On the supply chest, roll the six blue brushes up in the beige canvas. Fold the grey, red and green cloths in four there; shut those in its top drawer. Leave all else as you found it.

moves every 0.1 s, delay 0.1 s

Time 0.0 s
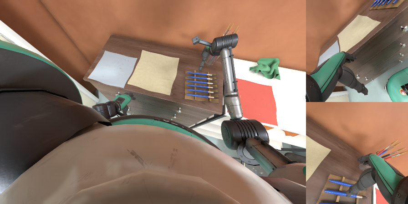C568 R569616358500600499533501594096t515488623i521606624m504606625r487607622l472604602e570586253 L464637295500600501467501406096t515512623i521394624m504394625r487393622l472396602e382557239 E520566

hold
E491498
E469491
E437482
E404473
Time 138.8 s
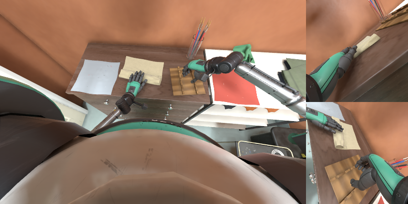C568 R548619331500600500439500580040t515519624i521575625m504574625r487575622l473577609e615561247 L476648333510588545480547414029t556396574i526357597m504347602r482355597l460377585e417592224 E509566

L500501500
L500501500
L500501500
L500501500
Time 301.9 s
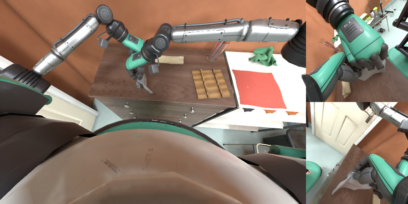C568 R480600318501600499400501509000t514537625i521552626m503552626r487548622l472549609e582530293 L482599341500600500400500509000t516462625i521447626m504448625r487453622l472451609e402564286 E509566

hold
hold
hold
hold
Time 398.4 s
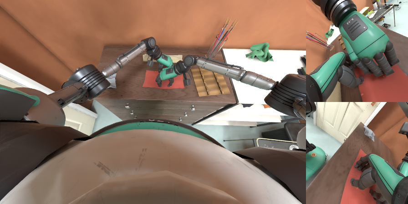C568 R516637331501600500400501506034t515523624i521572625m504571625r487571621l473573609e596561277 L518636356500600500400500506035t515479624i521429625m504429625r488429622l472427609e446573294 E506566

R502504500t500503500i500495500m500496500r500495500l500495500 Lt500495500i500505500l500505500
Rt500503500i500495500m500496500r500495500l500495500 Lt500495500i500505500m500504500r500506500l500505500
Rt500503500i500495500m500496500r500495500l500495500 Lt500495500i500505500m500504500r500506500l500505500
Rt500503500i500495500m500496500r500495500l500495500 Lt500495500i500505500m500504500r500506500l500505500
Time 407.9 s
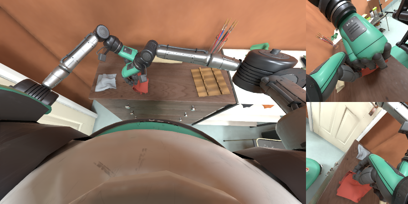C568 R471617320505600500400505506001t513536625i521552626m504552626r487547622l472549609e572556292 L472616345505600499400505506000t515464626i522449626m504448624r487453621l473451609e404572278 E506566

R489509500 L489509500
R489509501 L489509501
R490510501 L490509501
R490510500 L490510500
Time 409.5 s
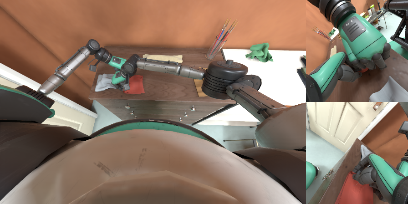C568 R453633321506600500400506506001t513536625i521552626m504552626r487547622l472549609e550563291 L455632345506600499400506506000t515464626i522449626m504448624r487453621l473451609e401573273 E506566

R494505500 L494504500
R494503500 L494504500
R495502500 L495503500
R496502500 L496502500
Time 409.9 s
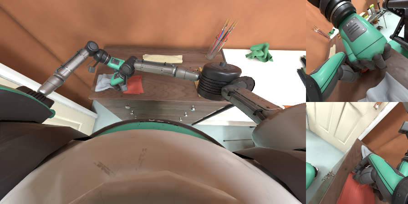C568 R451635322506600500400506506001t513536625i521552626m504552626r487547622l472549609e547564290 L452634345506600499400506506000t515464626i522449626m504448625r487453621l473451609e401573273 E506566

L498501500
R500501500
L500500500
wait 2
R499500500 L499500500
R498499500500500499500t503509497i500497499m500500499r500504500l499504501 L498499501t500490497i499501499m500498500r500495501l499496500
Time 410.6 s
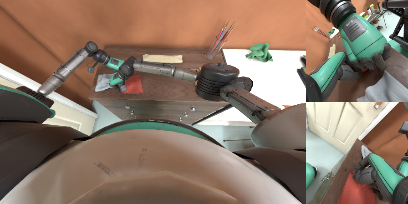C568 R450635322506600500400506506001t513536625i521552626m504552626r487547622l472549609e545564289 L451635345506600499400506506000t515464626i522449626m504448624r487453621l473451609e401573273 E506566

R497499500t502500499i500506500m500508500r500512500l499511501 L497499501t500500499i500490501m500492501r500489501l500491500
R496499500t502493499i500514501m500512500r500515500l500516501 L496498501501500500500t500507499i500486500m500488501r500485501l499482501
R496498500t502491500i500513500m500511500r501510499l501511500 L496498500t500509499i500485499m500490500r500490499l500488500
R497497500i500508499r500508500l501505499 L497498500i500489499m500494500r500491499
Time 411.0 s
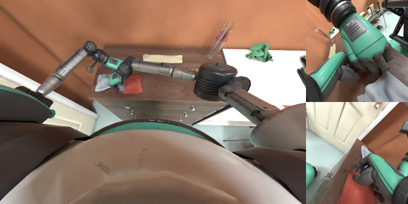C568 R448635321506600500400506506013t515533624i521562626m504562625r487560622l471562610e544564289 L450634346506600500400506506012t515467625i521441627m504438625r487440622l472437610e400573273 E506566

R497498500t500497500i500502499m500502500l501504499 L497499500i500496499r500495500l501497499
R497498500499500500500r500503500 L497499501t500501500l500497500
R497499500i500499500 L497498501
R498499500 L498498500
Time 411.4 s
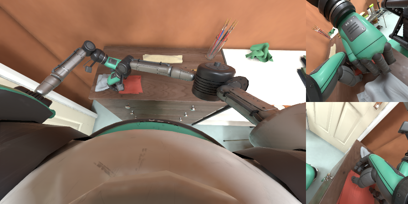C568 R447634322506600499400507506022t515529624i521566625m504566625r487566622l473567609e542563289 L448634346506600500400506506023t515472624i521434625m504434625r487434622l472433609e400573273 E506566

R499499500 L499499500
hold
hold
hold
R500493500 L500493500
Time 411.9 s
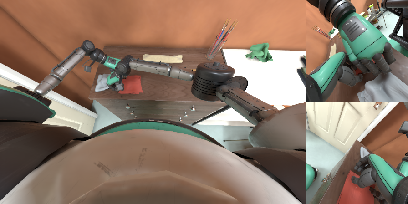C568 R447634322506600499400506506022t515528624i521565625m504566625r488566621l473568609e542563289 L448634346506600500400506506023t515472624i521434625m504434625r487434622l472432609e400572273 E506566

R500486499501500501500 L499486501
R501481499e510491508 L499481501500499501500
R503479499500501501500e511490508 L499479502
R504478499500504501500 L498478503500496501500
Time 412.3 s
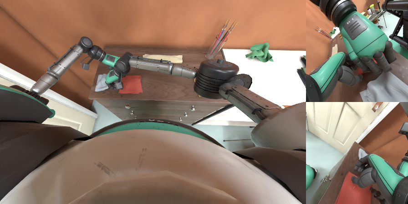C568 R447629321505600500400505506022t515528624i521565625m504566625r488566621l473568609e544561291 L448628346505600500400505506023t515472624i521434625m504434625r487434622l472432609e398571272 E506566

R505478499500506501500 L497478504500493501500
R509480498500507501500 L496481504500492501500
R512481498500508502500 L494481505500492501500
R515482498500508502500 L493481506500492501500
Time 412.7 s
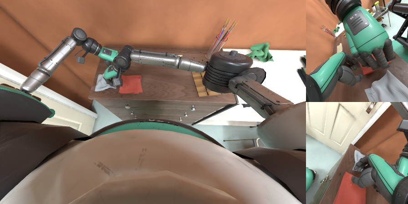C568 R449620321504600500401504514022t515528624i521565625m504566625r488566621l473568609e551558293 L446619348504600501400504497023t515472624i521434625m504434625r487434622l472432609e395568272 E506566

R517483498500507501500 L491482507500492502500
R520483498500507501500 L490483508500492502500
R522484498500508501500 L489484508500492501500
R524486498500507501500e526493499 L489485509500492501500
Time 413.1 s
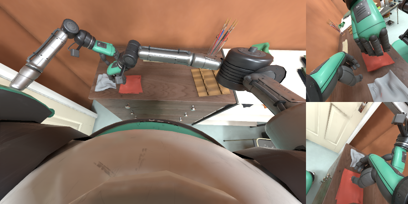C568 R457612320501600501403501525022t515528624i521565625m504566625r488566621l473568609e561556294 L442611351502600501401502485023t515472624i521434625m504434625r487434622l472432609e392565271 E506566

R523489498499506501500 L490487509500493501500
R520492498499505500500 L491490507500495501500
R515494499500504500500 L493494505499496501500
R508496500 L496497503
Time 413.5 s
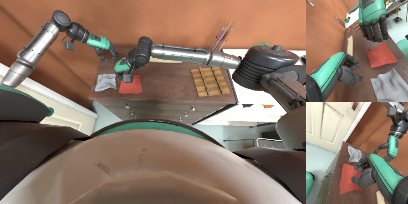C568 R466607320500600500406500535022t515528624i521565625m504566625r488566621l473568609e572554293 L438606355500600501403500475023t515472624i521434625m504434625r487434622l472432609e391563272 E506566

hold
hold
hold
B500503500
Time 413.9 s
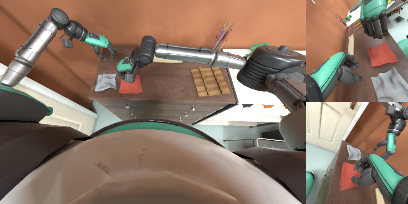C568 R468606320500600500407500536022t515528624i521565625m504566625r488566621l473568609e574553293 L437605355500600500404500473023t515472624i521434625m504434625r487434622l472432609e391562272 E506566

B500511500
B500522500
B500533500
B500541500
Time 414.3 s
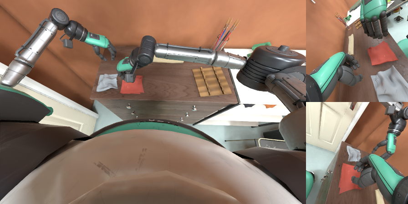C568 R468606320499600500407499536022t515528624i521565625m504566625r488566621l473568609e572553293 L436605355499600500404499473023t515472624i521434625m504434625r487434622l472432609e389562272 E506566

L495501500 B500545500
B500545500
B500540500
B500532500
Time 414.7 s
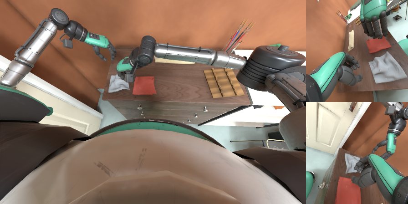C568 R469606320500600500407500536022t515528624i521565625m504566625r488566621l473568609e575553293 L437605355500600500404500473023t515472624i521434625m504434625r487434622l472432609e391562272 E506566

B500522500
B500510500
hold
hold
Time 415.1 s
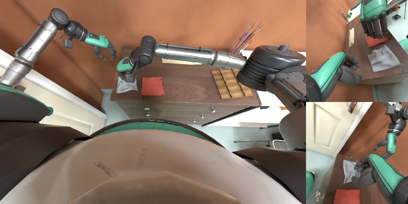C568 R469606320501600500407500536022t515528624i521565625m504566625r488566621l473568609e575553293 L437605355500600500404500473023t515472624i521434625m504434625r487434622l472432609e392562272 E506566

hold
hold
hold
hold
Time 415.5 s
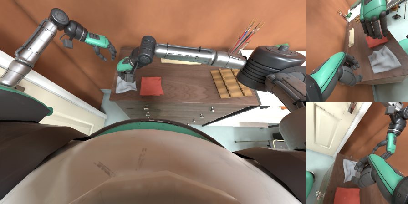C568 R468606320500600500407500536022t515528624i521565625m504566625r488566621l473568609e573553293 L437605355500600500404500473023t515472624i521434625m504434625r487434622l472432609e390562272 E506566

hold
L501499500
hold
Rt500498500i500502500m500502500r500502500l500502500 Lt500502500i500498500m500498500r500498500l500498500
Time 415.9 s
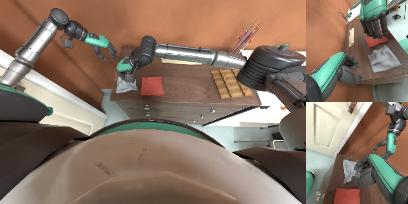C568 R468606320500600500407500536022t515528624i521565625m504566625r488566621l473568609e574553293 L437605355500600500404500473023t515472624i521434625m504434625r487434622l472432609e391562272 E506566

R494500501500498500500t500497500i500503500m500503500r500503500l500503500 L505500497500502500500t500503500i500497500m500497500r500497500l500497500
R488501502500495499500 L511501493500503499500
R483502502500492499500 L515503490500505499500
R480503502500490499500 L517504488500507499500
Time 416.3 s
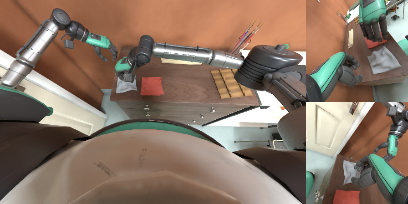C568 R466607320501600500406500533027t515526624i521568625m504568625r488568621l473570609e571553293 L439605354500600500403500475028t515474624i521432625m504432625r487432622l472430609e391563272 E506566

R479505503500489499500 L516506488500507499500
R480508503500489499500 L513508489500507498500
R481510503500489499500 L509510491500507498500
R481510503500489499500 L507511493500508499500
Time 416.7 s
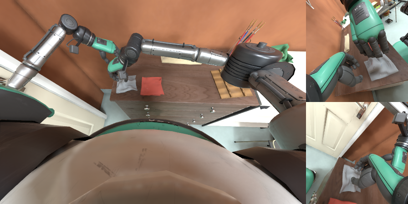C568 R457609321502600500401502517028t515526624i521568625m504568625r488569621l473571609e561553295 L446608349502600500401502485028t515475624i521432625m504431625r487431622l472429609e392565271 E506566

R483511502500489499500 L505513495500508499500
R484513502500490499500 L502513497500507499500
R485516502500493499500 L499516499500504499500
R486519501 L496519500501502499500
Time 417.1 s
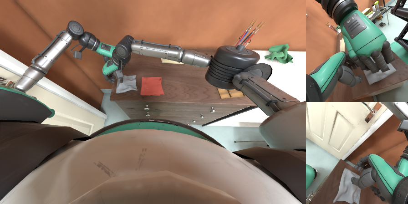C568 R449614322504600500400504501028t515526624i521568625m504568625r488569621l473571609e549555294 L448614347504600500400504497028t515475624i521432625m504431625r487431622l472429609e394567271 E506566

R488522501 L492522500
R490524501 L489524501500500499500
R493522501 L488522501
R495517501 L490517501
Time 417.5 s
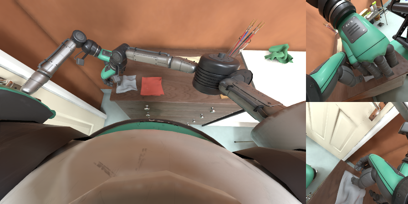C568 R444624323505600500400505498028t515526624i521568625m504568625r488569621l473571609e541559291 L445623347505600500400505499028t515475624i521432625m504431625r487431622l472429609e395569271 E506566

R497510500 L494509501
R499503500 L498503500
R500500500500500499500
hold
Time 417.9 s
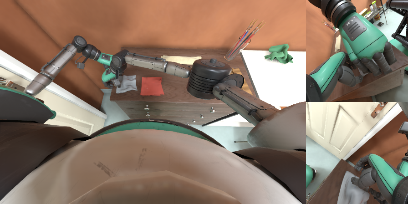C568 R442629323505600500400504498028t515526624i521568625m504568625r488569621l473571609e538561290 L442628347505600500400505499028t515475624i521432625m504431625r487431622l472429609e396570271 E506566

hold
hold
hold
R500504500 L500504500
R501508500 L500509500
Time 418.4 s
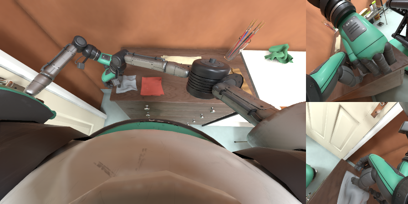C568 R442629323505600500400505498028t515526624i521568625m504568625r488569621l473571609e537561290 L442628347505600500400505499028t515475624i521432625m504431625r487431622l472429609e396570271 E506566

R501510499e499502498 L500511499
R501510499501501501500e500502499 L500510500
R500510500e499503498 L499510500
R501510500 L499509500
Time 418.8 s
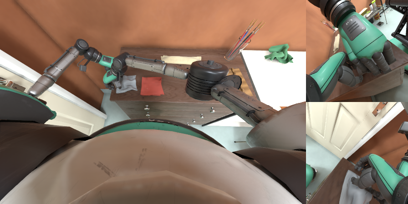C568 R443633323505600500400505499028t515526624i521568625m504568625r488569621l473571609e537562289 L442632347505600500400505498028t515475624i521432625m504431625r487431622l472429609e398572271 E506566

R501506499 L500506499
hold
R500500500
hold
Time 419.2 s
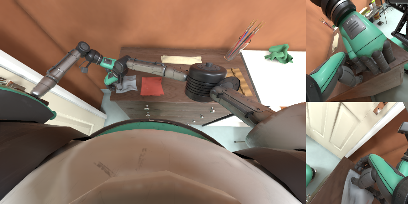C568 R443636323505600501400505499028t515526624i521568625m504568625r488569621l473571609e536563288 L441635347505600500400505499028t515475624i521432625m504432625r487431622l472429609e398572271 E506566

L500500500
R500500500 L500501500
R500502500 L500502500
L500502500
R500502499 L500502500
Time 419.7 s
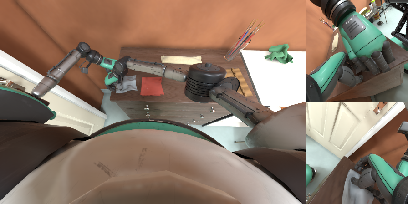C568 R443636323505600501400505499028t515526624i521568625m504568625r488569621l473571609e536563288 L441636347505600500400505498028t515475624i521432625m504432625r487431622l472429609e398573271 E506566

R500502500 L501502500
R500503500 L501502500
hold
hold
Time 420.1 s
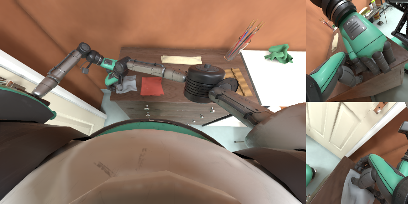C568 R443637323504600501400505499028t515525624i521568625m504568625r488569621l473571609e535563288 L442636347505600500400505499028t515475624i521432625m504432625r487431622l472429609e399573271 E506566

Lm499499501
hold
Rt500503500i500498500m500497500r500497500l500497500 Lt500497500i500501501m500501501r500503500l500503500
Rt500505500i500496500m500495500r500495500l500495500 Lt500495500i500503500m500504500r500506500l500505500
Rt500505500m500495500r500495500l500495500 Lt500495500i500504500m500504500l500505500
Rt500505500i500496500m500495500r500495500l500495500 Lt500496500i500505500m500505500r500506500l500506500
Rt500505500i500496500m500495500r500495500l500495500 Lt500496500i500504500m500504500r500506500l500506500
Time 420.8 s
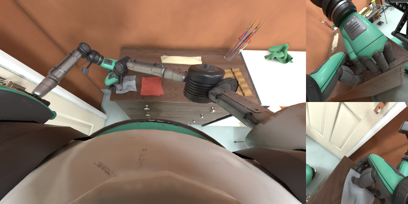C568 R443637323505600501400505499021t515528624i521565625m504564625r488564622l472566609e535563288 L442636347505600500400505499021t515471624i521435625m504435625r487436622l472434609e399573271 E506566

Rt500505500i500496500m500495500r500495500l500495500 Lt500496500i500505500m500504500r500506500l500506500
R500502500t500506500i500495500m500495500r500495500l500495500 Lt500496500i500505500m500504500r500506500l501506500
Rt501507500i500495500m500494500r500495500l500495500 Lt500496500i500505500m500504500r500506500l501506500
Rt501503500i500494500m500494500r500495500l500495500 Lt500496500i500506500m500504501r500506500l500506500
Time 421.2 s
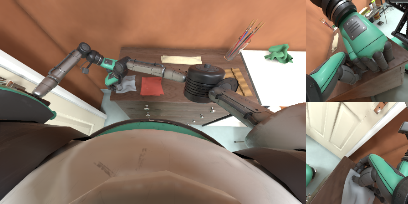C568 R443637323505600501400505499014t514531625i521561626m504558626r488558622l472560609e535563288 L442636348505600500400505499011t515466624i521440626m504440625r487444622l472441610e399573271 E506566

Rt501502499i500494500m500494499r500495500l500494500 Lt500496500i500506500m500504501r500506500l500506500
Ri500493500m500493499r500495500l500494500 L498503500t500495500i500507499m500505500r500506499l500506500
Ri500493499m500493499r500495500l501494500 L498503500t500495500i500508499m500505500
Ri500492498m500493499r500495500 Lt500495500i500507499m500505500
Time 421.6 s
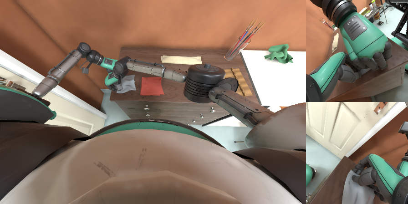C568 R443637323505600501400505499008t514531625i521555627m504553626r488552622l472553609e535563288 L442636348506600500400506499001t515462625i521446626m504445625r487451622l472449610e399573271 E506566

Rt501508498i500495498m500498498 Lt500494500i500506499m500505500
Rt501513497i499494498m500498498 Lt500494500m500505500
Rt502515496i499494498m500497498 Lm500501500
Lt501491497i499507498m500503499
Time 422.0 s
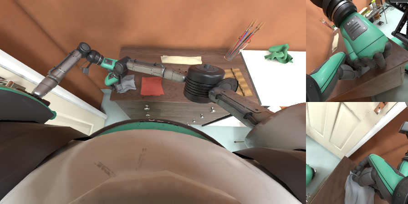C568 R442637323504600501400504499001t514535624i521550625m504551626r487547622l473549609e535563288 L442636348505600500400505499000t515459626i522449626m504451626r487453621l472451610e399573271 E506566

R501503501t502511497 L498502500t501486495i498509496m500504498
L499502500t501486495
Ri500494498m501496498 Lt502486495i499508497
Rt502512497 Lm501503499
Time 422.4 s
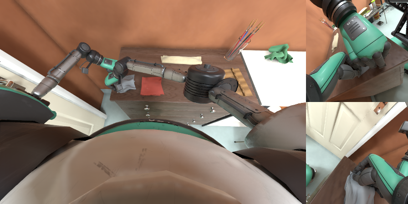C568 R442637323504600501400504499000t514536624i521550625m504551626r488547622l473549609e535563288 L442636347505600500400505499000t513458625i521452625m504453625r487453621l472451610e399573271 E506566

R501502500
Rm500495498 L500503500
Ri499494498 L500503500
R501503500 L500502500
Ri499493498
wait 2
R501502501
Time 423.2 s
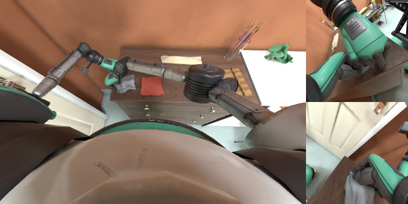C568 R443637323504600501400504499000t514536625i521550625m504551626r488547622l473549609e535563288 L442636348505600500400505499000t514457625i522452625m504453625r487453621l472451610e399573271 E506566

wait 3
R501503500
hold
L499503500
hold
hold
R502498500 L501499500
R503494500 L502494500
R503489500499500500500 L502490500
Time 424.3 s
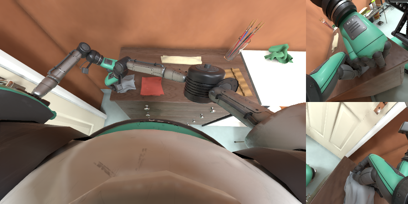C568 R443636323505600501400505499000t515537624i521550625m504549625r488547622l473549609e537563288 L442635347505600500400505499000t514457625i522452625m504452625r487453621l472451610e399573271 E506566

R503486500 L503487500
R503485500 L503485499
R503486500 L503485500
R504486500 L503486500
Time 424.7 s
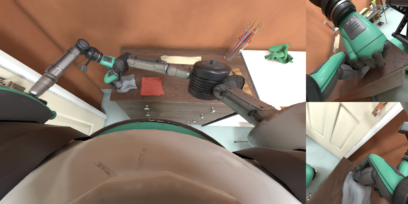C568 R444631323505600500400505499000t515537624i521550625m504548625r488547622l473549609e539562290 L443631347505600500400505498000t514457625i522452625m504452625r487453621l472451610e397571271 E506566

R503486500 L503487500t501499499i499498500m500497500r500496500l500497500
R503488500 L502489500t501500499l500496500
R502492499499499499500 L502492500
R501496500 L501495500t502497499i500499500m500499500
